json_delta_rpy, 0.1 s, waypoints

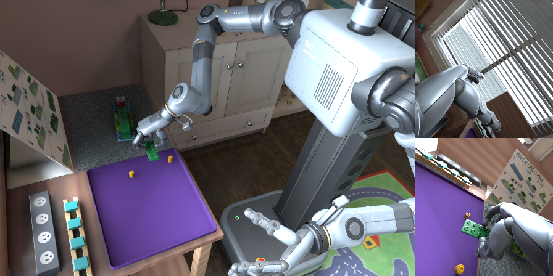R 551 -171 74, 4 2 -100, 98 -20 4, 14, tips 17 24 108, 26 66 109, 6 44 66, -13 42 58. L 498 320 296, 78 -62 2, -62 -78 8, 96, tips 17 13 122, 29 -106 123, 6 -107 125, -18 -107 121. Base. Camera 731 543 849, -34 -63 -70, -92 38 10

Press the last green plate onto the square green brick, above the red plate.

{"right": {"position": {"x": 8.3, "y": -98.0, "z": 5.2}, "rotation": {"roll": -0.1, "pitch": 0.0, "yaw": 0.1}, "grip": 0.11, "thumb": {"thumb_x": 0.4, "thumb_y": 1.8, "thumb_z": -0.6}, "index": {"index_x": 0.0, "index_y": -4.1, "index_z": -1.3}, "middle": {"middle_x": 0.0, "middle_y": 0.0, "middle_z": 0.3}, "ring": {"ring_x": 0.2, "ring_y": -0.7, "ring_z": 0.6}}, "left": {"position": {"x": -0.6, "y": 0.1, "z": -0.2}, "rotation": {"roll": 0.4, "pitch": -0.1, "yaw": -0.5}}}
